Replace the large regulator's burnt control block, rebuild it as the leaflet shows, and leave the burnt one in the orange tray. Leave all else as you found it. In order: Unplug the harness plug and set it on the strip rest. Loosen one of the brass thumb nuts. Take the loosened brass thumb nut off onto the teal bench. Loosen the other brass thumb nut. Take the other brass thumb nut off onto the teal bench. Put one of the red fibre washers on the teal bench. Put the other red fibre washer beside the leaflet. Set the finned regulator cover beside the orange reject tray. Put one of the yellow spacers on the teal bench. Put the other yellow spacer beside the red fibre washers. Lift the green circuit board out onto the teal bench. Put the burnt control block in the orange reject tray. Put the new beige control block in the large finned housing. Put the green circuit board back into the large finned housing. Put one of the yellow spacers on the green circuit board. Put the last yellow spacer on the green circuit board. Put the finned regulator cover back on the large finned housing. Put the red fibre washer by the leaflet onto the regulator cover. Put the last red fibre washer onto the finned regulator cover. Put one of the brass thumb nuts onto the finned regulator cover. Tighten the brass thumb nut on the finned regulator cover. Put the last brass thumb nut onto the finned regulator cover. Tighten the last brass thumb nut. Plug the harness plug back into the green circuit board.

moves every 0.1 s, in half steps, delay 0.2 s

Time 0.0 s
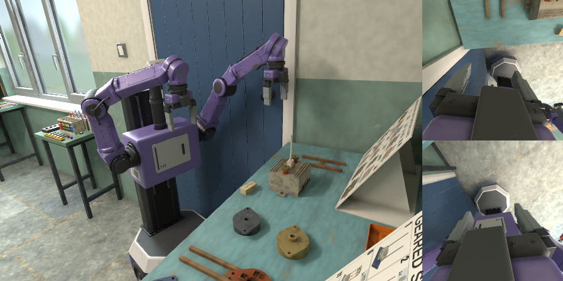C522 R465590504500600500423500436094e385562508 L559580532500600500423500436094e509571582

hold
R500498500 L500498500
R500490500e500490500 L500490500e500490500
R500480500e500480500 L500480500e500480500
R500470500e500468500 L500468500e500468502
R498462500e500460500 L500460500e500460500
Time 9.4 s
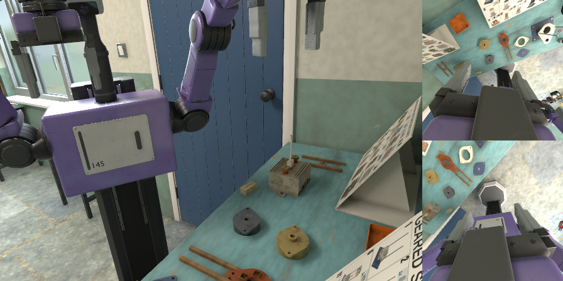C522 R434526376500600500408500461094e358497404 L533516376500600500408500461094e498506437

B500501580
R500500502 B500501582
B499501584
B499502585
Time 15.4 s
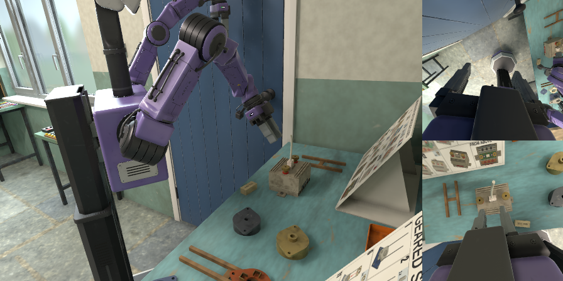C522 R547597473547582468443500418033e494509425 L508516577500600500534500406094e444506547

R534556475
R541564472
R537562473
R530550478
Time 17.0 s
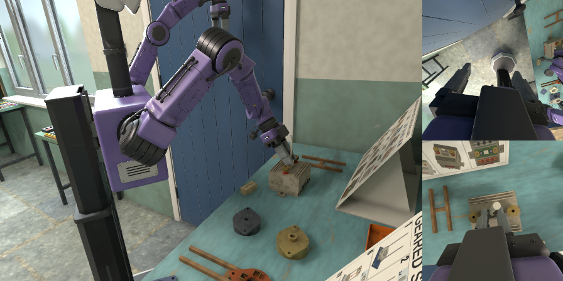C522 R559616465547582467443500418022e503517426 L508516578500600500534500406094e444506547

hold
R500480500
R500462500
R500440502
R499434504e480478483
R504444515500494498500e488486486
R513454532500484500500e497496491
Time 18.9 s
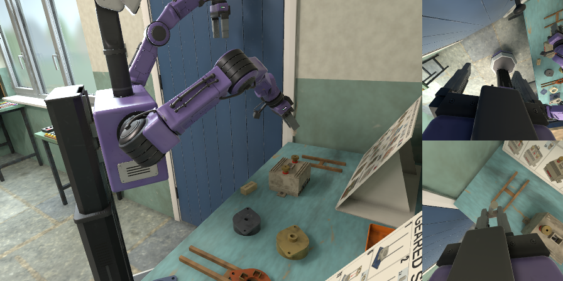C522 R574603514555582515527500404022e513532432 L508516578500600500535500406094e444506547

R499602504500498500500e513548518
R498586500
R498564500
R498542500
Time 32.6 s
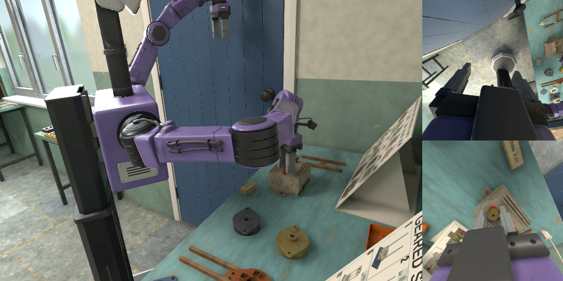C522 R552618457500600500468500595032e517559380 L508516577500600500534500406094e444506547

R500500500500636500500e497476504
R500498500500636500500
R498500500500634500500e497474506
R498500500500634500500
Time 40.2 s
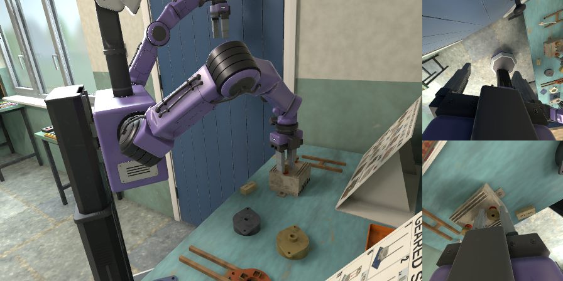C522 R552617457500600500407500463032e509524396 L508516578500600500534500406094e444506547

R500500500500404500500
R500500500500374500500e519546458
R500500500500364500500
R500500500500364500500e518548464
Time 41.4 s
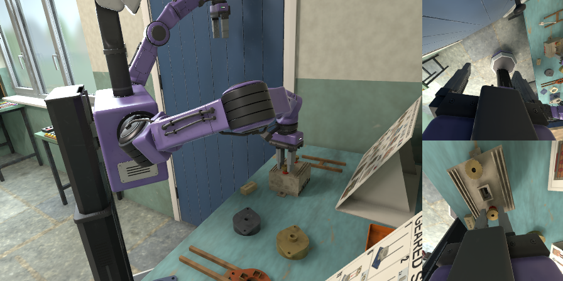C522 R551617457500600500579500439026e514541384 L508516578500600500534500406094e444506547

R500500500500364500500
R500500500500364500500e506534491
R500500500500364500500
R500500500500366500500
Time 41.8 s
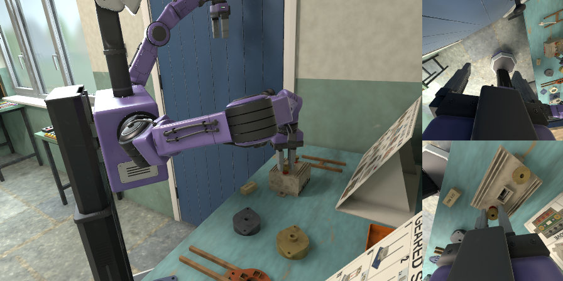C522 R551617457500600500597500524026e516548382 L508516578500600500534500406094e444506547

R500500500500366500500e505528495
R500500500500366500500
R500500500500364500500e505530497
R500500500500364500500
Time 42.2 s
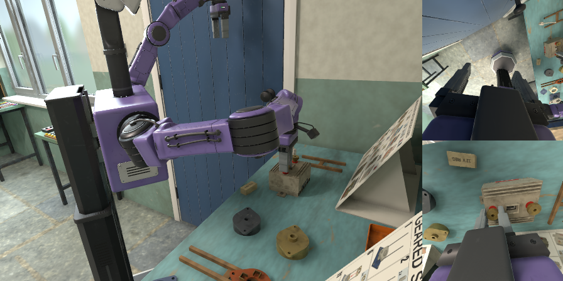C522 R551617457500600500542500591026e516553381 L508516578500600500534500406094e444506547

R500500500500364500500e502528498
R500500500500366500500
R500500500500374500500e502526498
R500500500500414500500
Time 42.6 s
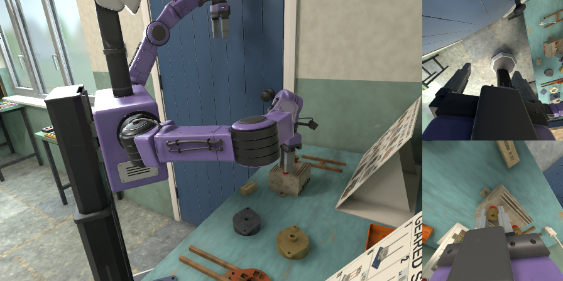C522 R551617457500600500455500589026e517558380 L508516578500600500534500406094e444506547

hold
hold
hold
hold
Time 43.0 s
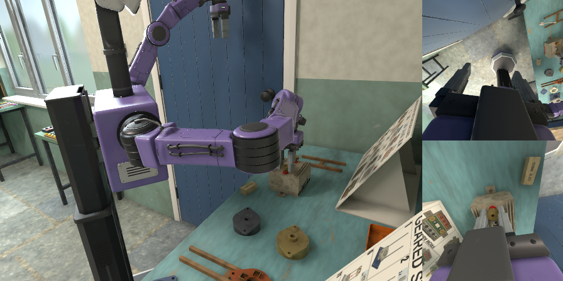C522 R551617457500600500419500558026e517562380 L508516578500600500534500406094e444506547

R500500500500550498514
R500500500500600498506e500482502
R500500500500630500500
R500500500500634500500e499478504
R500498500500634500500
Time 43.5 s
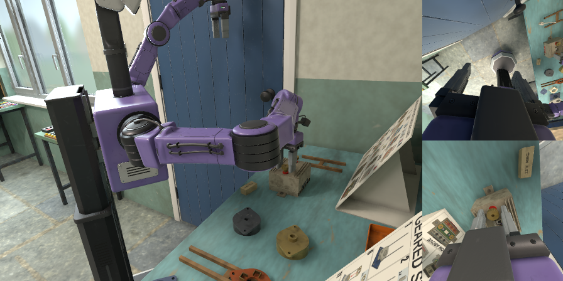C522 R552617457501600500439500579032e517560380 L508516578500600500534500406094e444506547

R500498500500634500500
R500500500500634500500e497474506
R500500500500636500500
R500500500500636500500e497476506
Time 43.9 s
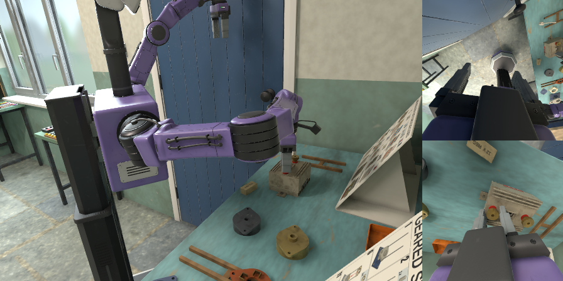C522 R552617457500600500523500597032e517555381 L508516578500600500534500406094e444506547

R500498500500636500500
R500500500500634500500
R500498500500634500500e495470507
R500498500500634500500
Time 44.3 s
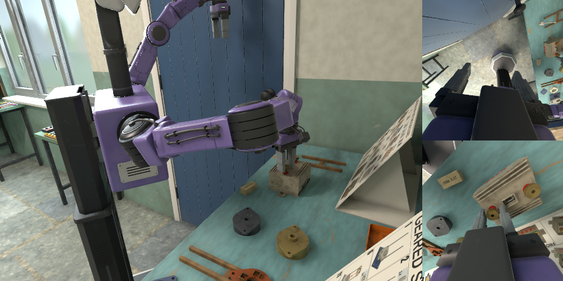C522 R552617457500600500591500542032e516550382 L508516578500600500534500406094e444506547

R498500500502636500500e493472507
R500500500502636500500
R500500500500634500500e492468513
R500498500500634500500
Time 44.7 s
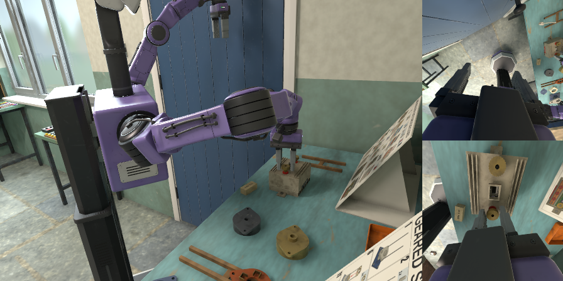C522 R552617457500600500590500456032e515543384 L508516578500600500534500406094e444506547

R498500500500634500500e491464517
R500500500500634500500
R500500500500634500500e488462522
R500498500500636500500
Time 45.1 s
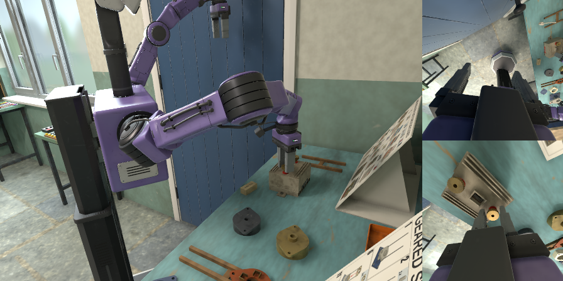C522 R552617457501600500522500402032e513536387 L508516578500600500534500406094e444506547

R500498500502636500500e483460528
R500498500502634500500
R500500500500626500500e483462532
R500500500500584500500
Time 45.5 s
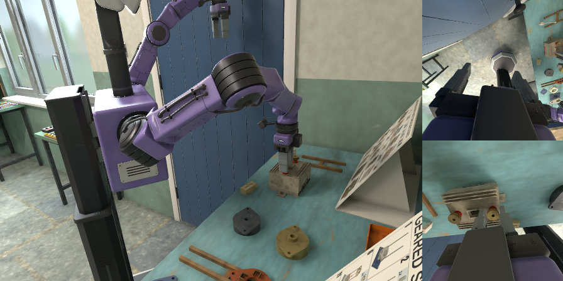C522 R552617457500600500437500422032e510528392 L508516578500600500534500406094e444506547

R500500500500530500468
R500500500500458500500
R500500498500404500500e515532472
R500500498500374500500
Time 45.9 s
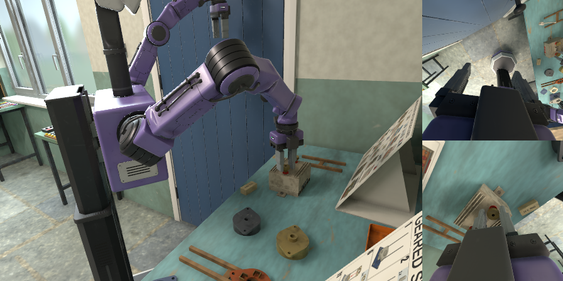C522 R552617457500600500405500470030e508523396 L508516578500600500534500406094e444506547

R502500498500366498500e518546464
R502500498500364498500
R502500500500364500500e517548470
R502500500500364500500
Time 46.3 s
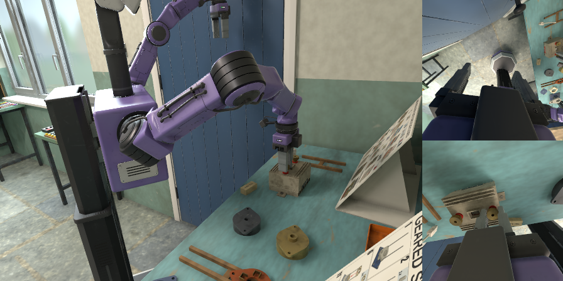C522 R551617457500600500448500415026e511530391 L508516578500600500534500406094e444506547

R502500500500364500500e512544476
R502500500500364500500
R502500500500364500500
R502500500500364500500e508536485
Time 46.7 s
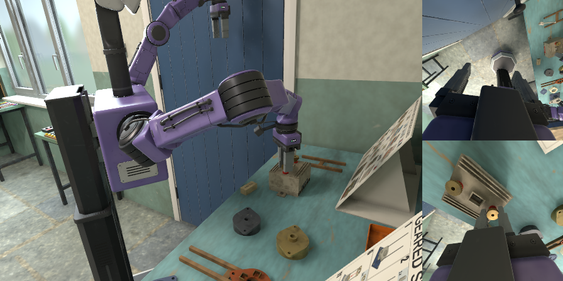C522 R551617457500600500535500406025e514538386 L508516577500600500534500406094e444506547

R502500500500364500500
R502500500500366500500e506536487
R502500500500366500500
R500500500500366500500e506534491
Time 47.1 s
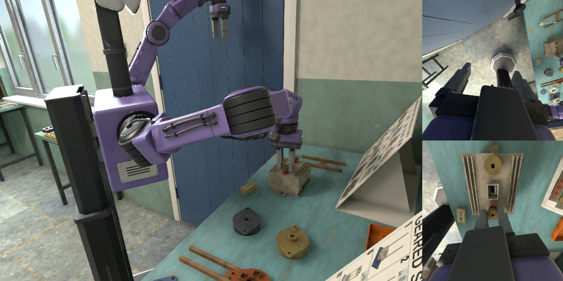C522 R551617457500600500595500469025e515545383 L508516577500600500535500406094e444506547

R500500500500364500500
R500500500500364500500
R500500500500366500500e503530492
R500500500500366500500
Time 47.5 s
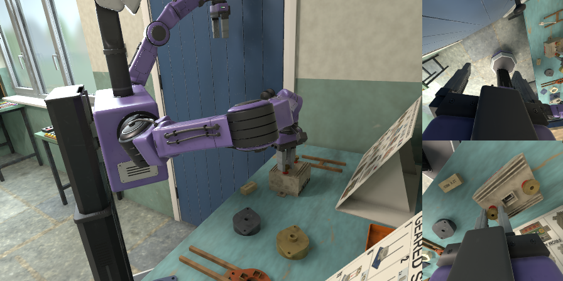C522 R552617457500600500584500554025e516551382 L508516578500600500534500406094e444506547

R500500500500364500500
R500500500500364500500e503530496
R500500500500366500500
R500498500500366500500
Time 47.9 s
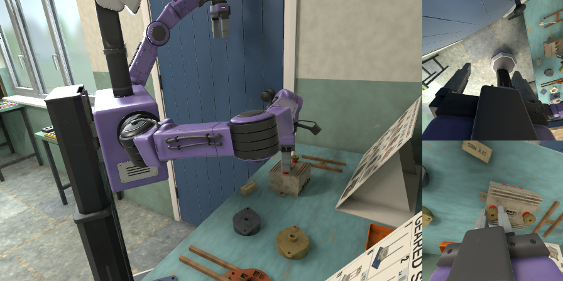C522 R552617457500600500510500600025e517555381 L508516578500600500534500406094e444506547

R500494500500374500500e502522498
R500494500500414500500
hold
hold
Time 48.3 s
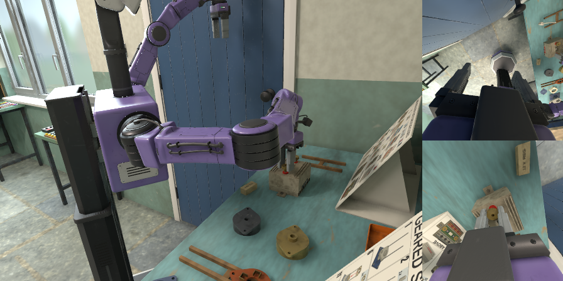C522 R552616457501600500430500571025e517560380 L508516578500600500534500406094e444506547

hold
R500482500500500500500
R499466496
R493462481
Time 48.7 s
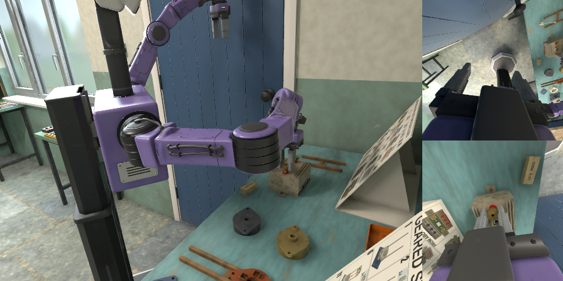C522 R552616457500600500419500558025e517561380 L508516578500600500534500406094e444506547

R488472462
R482486432500498502500
R477500415
R476528419
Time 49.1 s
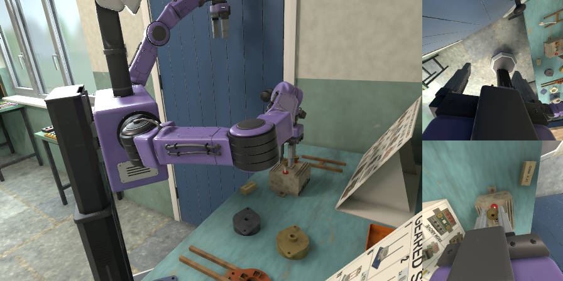C522 R551610453501600500419500558025e515559377 L508516578500600500534500406094e444506547

R481554438
R491582464e480536473
R498596486498500500500
R498594498
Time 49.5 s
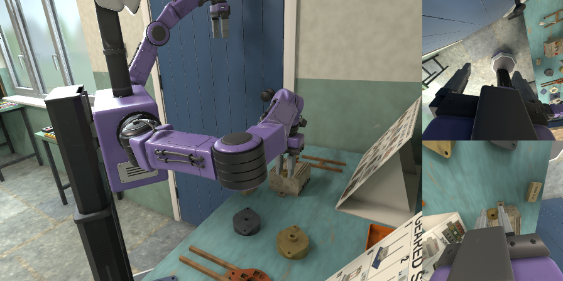C522 R547614439500600501418500557025e507562365 L508516577500600500534500406094e444506547

R500578500
R498556500
R500538500
R500520500
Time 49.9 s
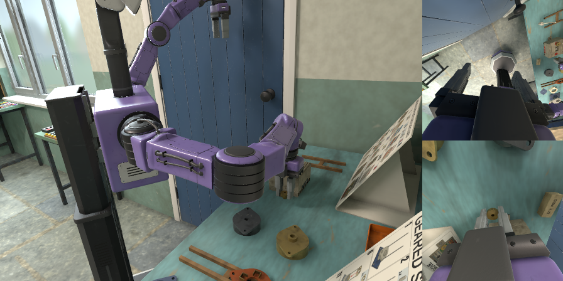C522 R546632437500600500418500557025e507567364 L508516578500600500534500406094e444506547

R500506502500500500514
R500502500500500500511
hold
hold
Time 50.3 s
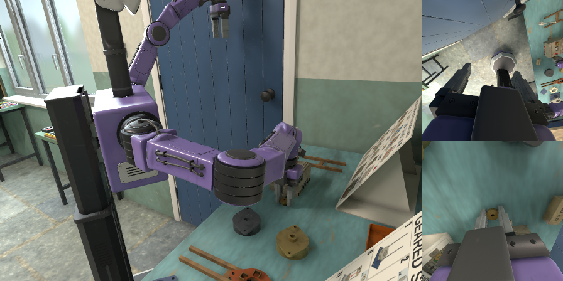C522 R546637437500600500418500557039e507569364 L508516578500600500534500406094e444506547

hold
hold
R500486500500526500500
R500474500500556500500
R500460500500590500500e496486497
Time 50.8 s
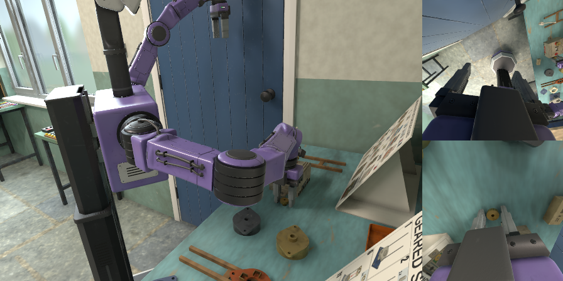C522 R546637437500600500418500557036e507569364 L508516578500600500534500406094e444506547

R498452500500610500500e496484497
R500446500500620500500e498480498
R500444502500624500500e498474500
R502448502500624500500e500474502
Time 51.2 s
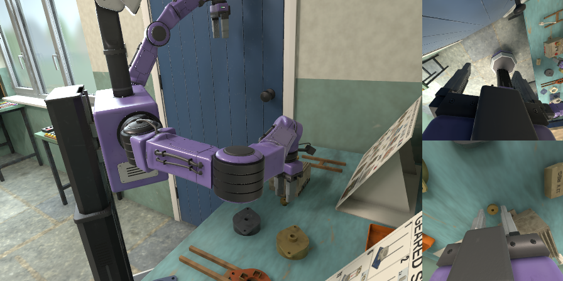C522 R546630437500600500457500590036e507566364 L508516578500600500534500406094e444506547

R503450507500624500500e503472507
R506458511500624500500e508472513
R509466520500626500500e513472520
R512476528500624502500e518472527
